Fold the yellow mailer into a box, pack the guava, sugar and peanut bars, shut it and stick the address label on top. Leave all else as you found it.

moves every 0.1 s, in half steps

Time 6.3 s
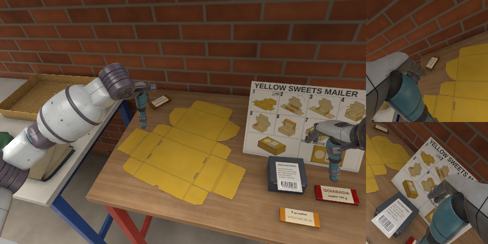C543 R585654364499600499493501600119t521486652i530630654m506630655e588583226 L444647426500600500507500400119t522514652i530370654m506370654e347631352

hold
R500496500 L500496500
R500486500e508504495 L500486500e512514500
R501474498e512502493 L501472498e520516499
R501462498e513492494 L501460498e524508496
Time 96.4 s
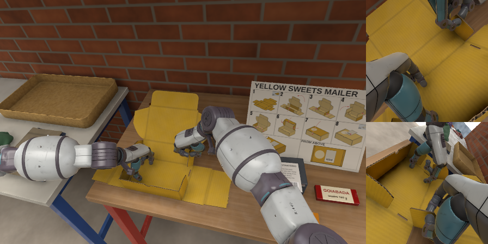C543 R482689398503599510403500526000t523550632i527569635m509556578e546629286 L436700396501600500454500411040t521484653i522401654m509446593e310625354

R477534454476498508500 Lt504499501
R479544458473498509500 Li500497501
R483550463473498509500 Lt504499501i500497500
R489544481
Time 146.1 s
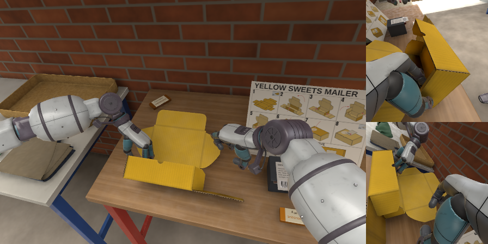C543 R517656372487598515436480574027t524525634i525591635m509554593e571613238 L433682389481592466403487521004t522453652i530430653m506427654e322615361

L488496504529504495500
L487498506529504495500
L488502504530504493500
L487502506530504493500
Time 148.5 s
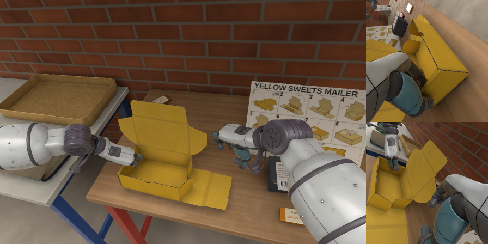C543 R517656372487598515436481574027t524525634i525591635m509554593e571613238 L423688399499587550403488520004t522454652i530430654m506428653e293612349

L493512503511500498500
L495510504512502496500
L496512502514502497500
L495510504511502498500
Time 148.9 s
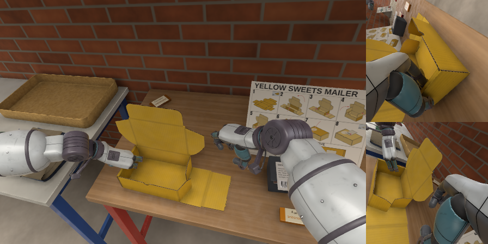C543 R517656372487598515436481574027t524525634i525591635m509554593e571613238 L422690400502582557403489520005t523454652i530430654m506428653e290615347

L496506502508500498500
Lt503483494i499511496m500506497
Lt501494498i500504499m500502499
Lt500501500i500499500m500499500
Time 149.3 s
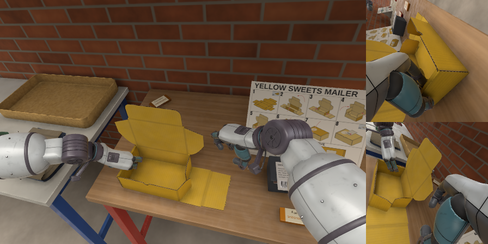C543 R517656372487598515436481574027t524525634i525591635m509554593e571613238 L422691400503581559403489520006t523455652i530429654m506428654e289616346

hold
Li500499500m500499500
Lt500500499m500499500
Lt500502500i500497500m500497500
Lt500508500i500492500m500493500
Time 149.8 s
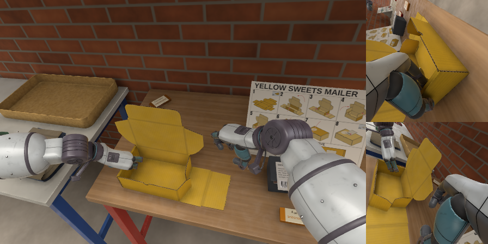C543 R517656372487598515436481574027t524525634i525591635m509554593e571613238 L422691400502581559403489519010t522457652i531427654m506426654e289616346

Lt499513500i500488500m500490500
Lt499513501i500487501m500488501
Lt499510501i499490501m500490501
Lt500506501
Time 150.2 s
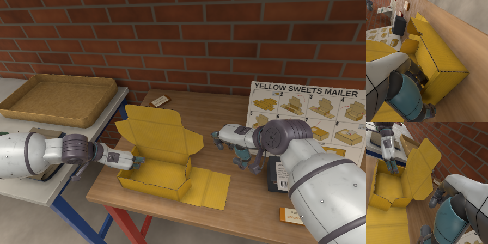C543 R517656372487598515436481574027t524525634i525591635m509554593e571613238 L422691400502581559403489519039t521471653i530412655m506412654e289616346

hold
hold
hold
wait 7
R466520504502488501500e495510516 L498484492491490496500t500498500i500502500m500502500
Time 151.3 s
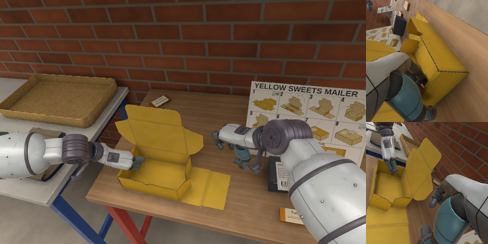C543 R517656372487598515436481574027t524525634i525591635m509554593e571613238 L422691400502581559403489519044t521474653i530410655m506410655e289616346

R434542507502474504500e487528535 L496466483481480493500
R414558508504466505500e480544546 L493458481477476492500
R414558508504466505500e476548549 L493460481477474492500
R414554508502466504500 L495458482477474492500
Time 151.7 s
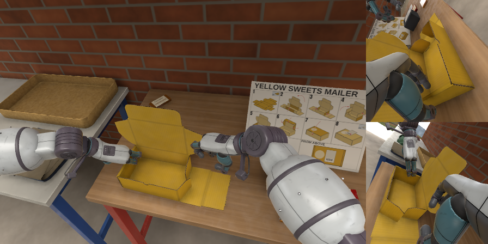C543 R499667374481597514421476557027t524525634i525591635m509554593e567621246 L420683396498589545400496503040t521472653i530412655m506412655e287614345

R417556506502466504500 L496460481475474491500
R424564508502464504500 L500462486475474491500
R432574509502466504500 L509466489478474490500
R447578509502470504500e463548545 L523476494478474490500
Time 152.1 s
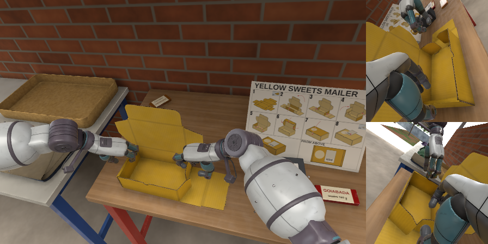C543 R483680375475596510410473535027t524525634i525591635m509554593e560632257 L421675392498596529401502484040t521472653i530412655m506412655e286613345

R462582507502478504500e468542534 L535484497477474492500
R479574503502488501500 L543492497477474492500
R490562501 L544496498479474491500
R500534500 L537506498481474493500
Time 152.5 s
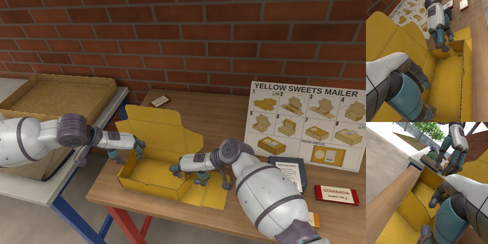C543 R479695376473596509408472528027t524525634i525591635m509554593e555639262 L429674391499599513406504466040t521472653i530412655m506412655e293616348

L528516501484472495500e527516510
L519528503489468495500e523520505
L511540505494466498500
R498502499 L507548504496464500500
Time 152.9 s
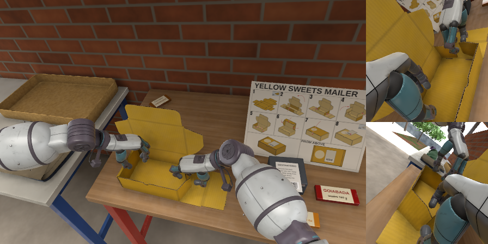C543 R479695376473596509408472528027t524525634i525591635m509554593e554640262 L433679391500600505415502448040t521472653i530412655m506412655e298620350

L506546506497464501500
L506546506497464501500
L506548506497468501500t500498500i500503500m500502500
L502552504499480502500t500495500i500505500m500505500
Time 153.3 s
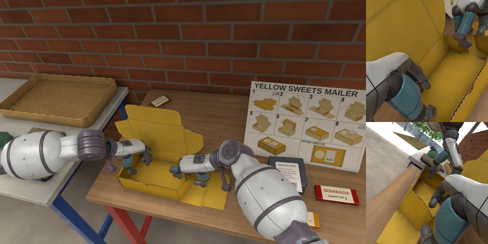C543 R479695376473596509408472528027t524525634i525591635m509554593e554640262 L434690392499600501432500427037t522471653i530414655m506413655e303628349

L500554500500492500500t500493499i500505499m500502499e508524495
L500546500t500499500i500502500m500501500
L497538501t500499500i500502500m500501500
L499528502t501492498i500506498m500504499
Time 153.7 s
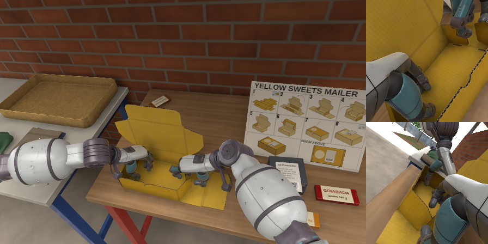C543 R479695376473596509408472528027t524525634i525591635m509554593e554640262 L434699392499600501433500426030t522467653i529418655m506416654e304633348

L498524499t499500500i501500500m500501500
L500520500t499502500
R499502502 L500526500t500504501i500496501m500499501
R487502509 L498528499t500504501i500496501
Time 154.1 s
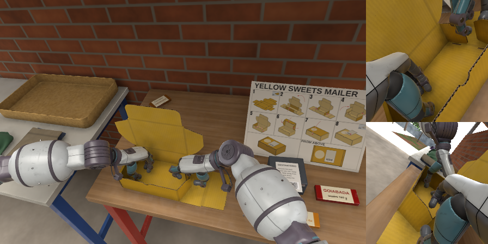C543 R479695375473596509408472528027t524525634i525591635m509554593e554640262 L434700392499600501433500426026t521465652i530420654m506417654e304634348

R477502514 Lt500505501i500495501
R470502517 L497528501t500505502i500494502m499500500
R472502518 Lt500506502i500493502
R473500520
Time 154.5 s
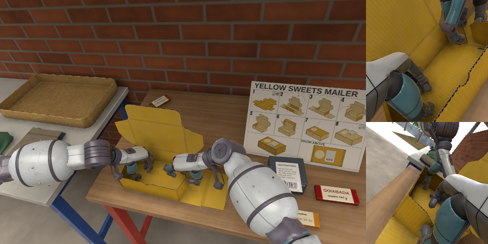C543 R473695378473596509408472528027t524525634i525591635m509554593e552642265 L434700392499600501433500426026t521465653i530420654m505417654e304634348

R477500525e487500527 Lt501507502i500492502
R477500525e488498526 Li500491502
R474502521 Lt501508502i501490502
R482502512 Lt501508502
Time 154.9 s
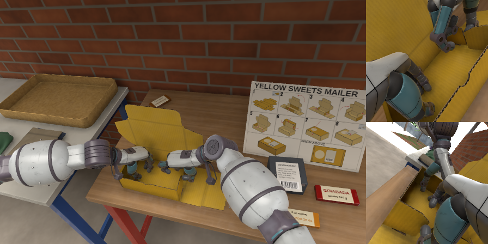C543 R468695382473596509408472528027t524525634i525591635m509554593e549642270 L434700392499600501433500426026t521465653i530419654m505417654e304634348

Lt501509502i501490502
R508500503 Li500490502
R513502501t500500499
R516502501 Lt501510501
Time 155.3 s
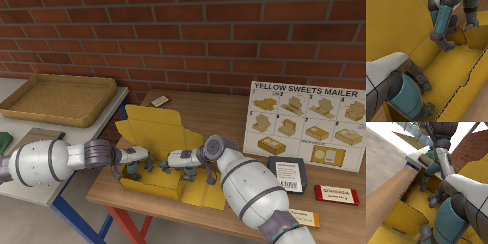C543 R469695382473596509408472528027t525526633i525591635m509554593e549642270 L434700392500600501433500426028t521465653i530418655m505417654e304634348

R517502499t499500499 Li500490501
R516502498 Lt502511501
R517500496 Lt502511502
R523486494 Li500491502
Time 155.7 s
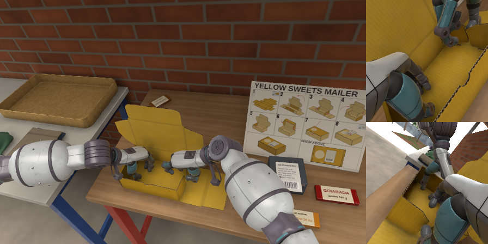C543 R472694381473596509408472528027t524526633i525591635m509554593e550642268 L434700392500600501433501426029t521466653i530416654m505417654e304634348

R533472490t500500501 Lt501503501i500498501m501501500
R536460488 Lt501497500i500502500m501502500
R535456487e524472482 Lt501494499i500504499m500503499
R534456488e523470484
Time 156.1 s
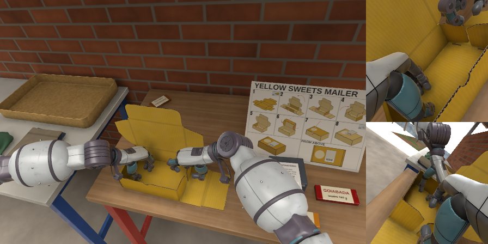C543 R479686377474596509408472528026t524526633i525591635m509554593e555638264 L434700392500600501433501426027t521465653i530416654m506419654e304634348

R534460488497502501500e522472481 Lt501496499m500500499
R533474493497514501500 Lt501497500i500503500
R534494498497526498500 Lm500499501
R534504498498534496500 Lt501496500i500503500
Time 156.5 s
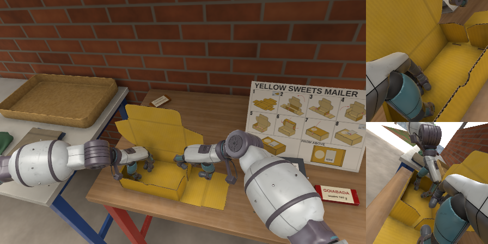C543 R486681376476596511412473540026t524526634i525591635m509554593e559633258 L434700392500600501433501426027t521465653i530417654m506418654e304634348

R534504498498536496500 Lt501497500
R534504498498536496500 Li500502500
R534504498496536495500 Lt501499500
R536506499496536495500 Li500501500m500499500
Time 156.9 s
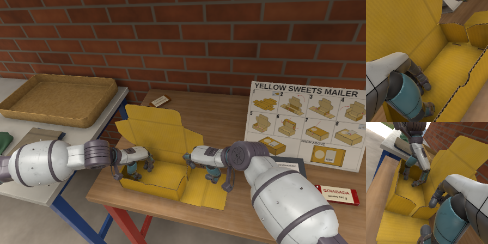C543 R494682375482598514425478562026t524526634i525591635m509554593e564629250 L434700392500600501433501426027t521465653i530417654m506418654e304634348

R539508499498536496500e518472464 Lt501500500
R542514494499530497500e517474463
R551520490499524497500 Lt501501500
R566538483498514499500
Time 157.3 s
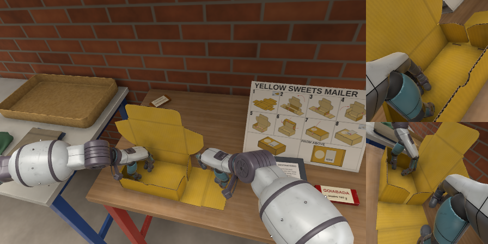C543 R503685373487598515438480576026t524526634i525591635m509554593e567624242 L435700392500600501433501426028t521466652i530417654m506417654e304634348

R574554481 Lt501499500
R565572485 Lt501498500i500502500
R546584492 Lt501496500m500501500
R523574498 Li500503500
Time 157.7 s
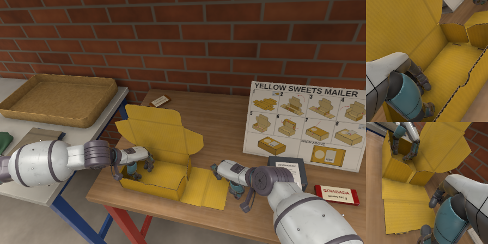C543 R515699369487598515439480576026t524526634i525591635m509554593e567627237 L435700392500600501433501426028t521466652i530417654m506418654e304634348

R509556501e495516504
R501540503 Lt501497500i500502500
R500530504 Lt501498500i500501500
R501518503 Lt501499500m500499500
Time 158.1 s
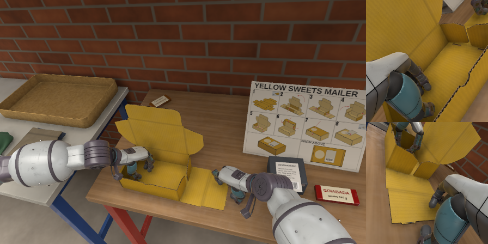C543 R515706370487598515439480576026t524526633i525591635m509554593e566630237 L435700392500600501433501426027t521465653i530417654m506418654e304634348

R501510503 Lt501500500
Li500501500
hold
L496530500i500500501
R495508504 L496532500i500501500
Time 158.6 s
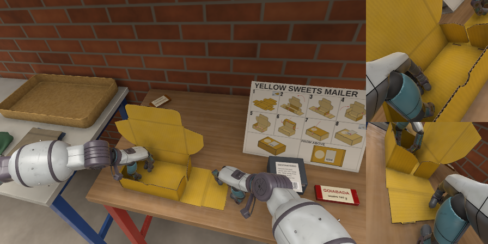C543 R515706369488598515439480576026t524526633i525591635m509554593e566630237 L435700392500600501433501426028t521466652i530417654m506417654e304634348

R488508504t500499501 L496536500
R484508506 L496538500
R484508506 L496540500
R484508506t501499501 L496542500t501498500
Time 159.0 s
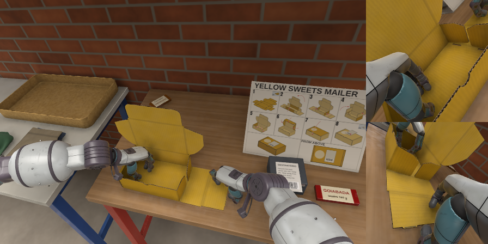C543 R512706370488598515438480576026t523526633i525591635m509554593e566630238 L435700392500600501433501426028t521466652i530418654m506417654e304634348

R484508506 Lt501497500i500502500m500501500
R488508507
Rt503500501 Lt501496500
hold
Rt504500500 Lt501497500
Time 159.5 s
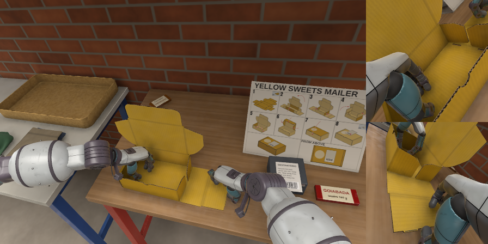C543 R511705370488598515438481576028t522525634i525591635m509554593e566630239 L435700392500600501433501426027t520466652i529418654m506418654e304634348

Rt504501500 Lt501498500i500501500
Rt505501500 Lm500499500
R492504505t505501500 Lt501499500
R492500505
R492496505502502504500t505502499 Lt502498500
R492492505504502505500 Lt502496500i500502500m500501500
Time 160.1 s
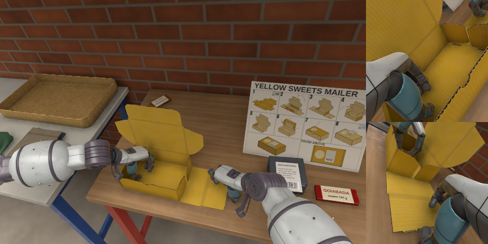C543 R511705370487598516439479576028t523524634i525591635m509554593e566630238 L435700392500600501433501426028t520467652i529418654m506417654e304634348

R492490505506502506500t506503498 Lt502495500
R492492505506502506500 Lt502494500
R491492503504502505500 Lt502495500
R490490505506502506500t506503498 Lt502496500
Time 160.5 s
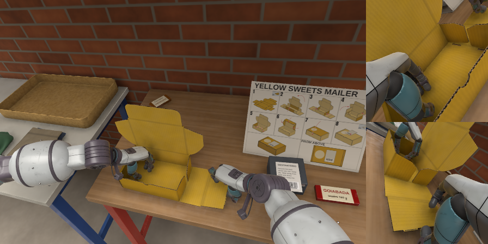C543 R511702370484597520439475575028t523524634i525591635m509554593e566630236 L435700392500600501433500426027t520466653i529418654m506418654e304634348

R490484505509500508500t506504498 Lt502497500i501501500
R488478504511500509500 Lt502498500m500499500
R487474506511502509500 Lt501499500i501500500
R485474505509502508500
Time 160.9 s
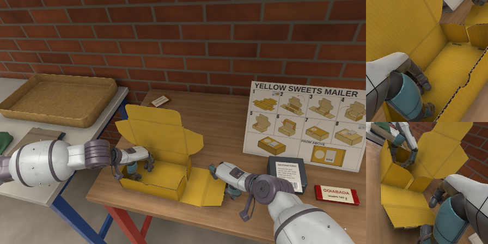C543 R510696370479594527441466573026t525526632i525591635m509554593e566630233 L435700392500600501433500426028t520466652i530418654m506418654e304634348

R484476506e504490493
R486476507e504486500 Lt501497500i500502500m500501500
R489470510t498499501e505484503 Lt501495500i500503500
R486466510t496498501e505486503
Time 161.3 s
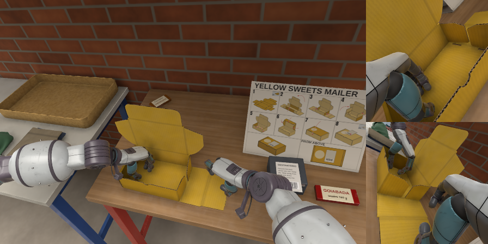C543 R507690371478593529442464573025t527528632i525591635m509554593e567628232 L435700392500600501433500426027t521466652i530417654m506418654e304634348

R482466510499500502500t496498501e504488505
R481466511e505486508 Lt501496500
R478468512e503486509 Lt501498500i500502500
R477470514 Lt501499500i500501500m500499500
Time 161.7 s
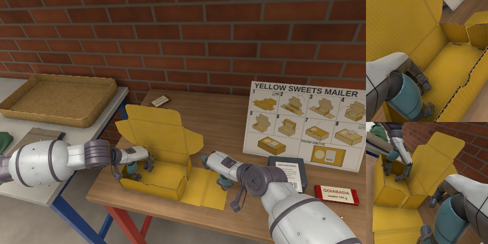C543 R503682372478593528442464573026t525526633i525591635m509554593e568625234 L435700392500600501433500426027t520466653i530417654m506418654e304634348

R472470513
R475474513 Lt501500500
R485484509
Lt501498500
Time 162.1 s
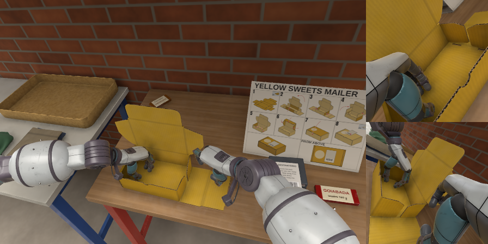C543 R498677374478593528442464573026t525526633i525591635m509554593e568624236 L435700392500600501433501426028t520466652i530418654m506418654e304634348

R501504506 Lt501496500i500502500m500501500
Lt501494500i500503500
hold
Lt501495500
R500506507 Lt501497500i500502500
R501508510 Lt501499500i500501500m500499500
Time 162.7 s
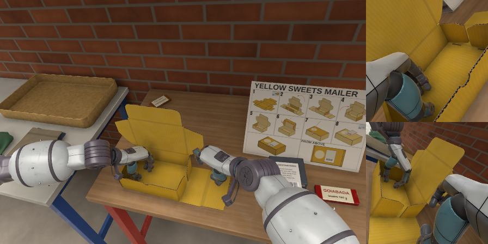C543 R498677374477593528442464573026t525526633i525591635m509554593e568624236 L435700392500600501433500426027t520465653i530418654m506418654e304634348

hold
Lt501500500
R501504506 Li501500500
hold
R504506505 Lt501497500i500501500
R527524498495500497500 Lt501495500i500503500m500501500
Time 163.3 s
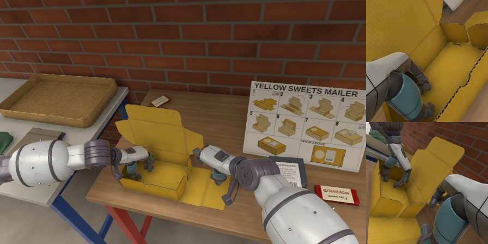C543 R499678374478593528442464573026t525526633i525591635m509554593e568624237 L435700392500600501433500426028t521466652i530418654m506418654e304634348

R554546490490500493500
R566564486488500490500
R563572488488500490500 Lt501496500
R548582493487500491500e497506505 Lt501498500i500502500
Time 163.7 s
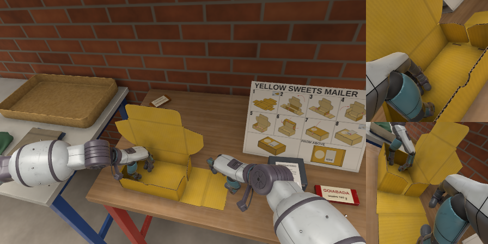C543 R510688371483596522440472575026t525526633i525591635m509554593e568625235 L435700392500600501433500426027t521466653i530418654m506418654e304634348

R531586496487500491500 Li500501500m500499500
R516576501491500492500 Lt501499500
R505560503 Lt501500500
R502542504
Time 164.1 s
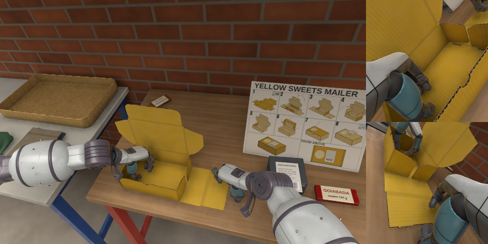C543 R514704370487598516439480576026t525526633i525591635m509554593e566628237 L435700392500600501433501426028t520466652i530418654m506418654e304634348

R500534504 Lt501498500
R502522504 Lt501496500i500502500m500501500
Lt501495500
hold
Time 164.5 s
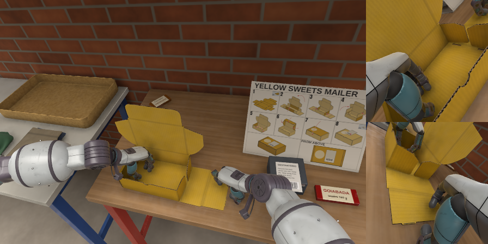C543 R514706369488598516439480576025t524527632i525591635m509554593e566630237 L435700392500600501433501426027t520465652i530417654m506418654e304634348

Lt501496500
Rt500498502 Lt501498500i500502500
R496512507t499498502 Lt501499500i500501500m500499500
R489512510 Lt501500500
R485512509
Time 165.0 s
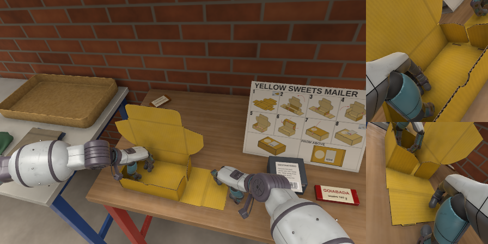C543 R514706370488598515439481577026t523526633i525591635m509554593e566630238 L435700392500600501433501426028t520466652i529417654m506418654e304634348

R484514511 Lt501499500
R484514511 Lt501497500i500502500m500501500
R482514510t502498502 Lt502495500i500503500
R486514507
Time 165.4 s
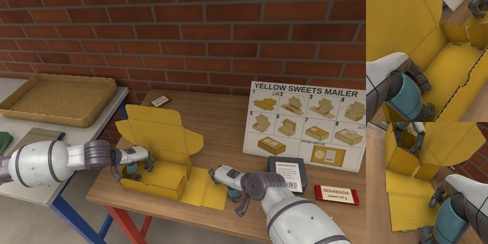C543 R511706371489598515439481577027t522525633i525591635m509554593e565630239 L435700392500600501433501426027t520466652i529418654m506418654e304634348

hold
Rt504500501 Lt502496500
Rt505501501 Lt502498500i500501500
Lm500499500
Rt506501501 Lt501499500
Rt506502500 Lt501500500i501500500
R488514507t507502500
Lt502498500i500501500
R486512507t507503500 Lt502495500i500503500m500501500
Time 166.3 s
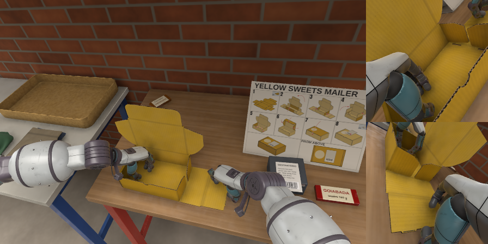C543 R511705371489598515438481576028t522524634i525591635m509554593e565630239 L435700392500600501433501426028t520466652i530418654m506418654e304634348

R484510506t507503500 Lt502492499i500505499m500502499
Rt508503500
R484512506t508504499 Li500504500
Lt502494500
R484512506t509505499
Lt502495500i501502500m500499501
Rt509506498 Lt502497500i501501500
Lt502499500i501500500m500499501
R485510505503502507500t509507498 Li500499500m500499500
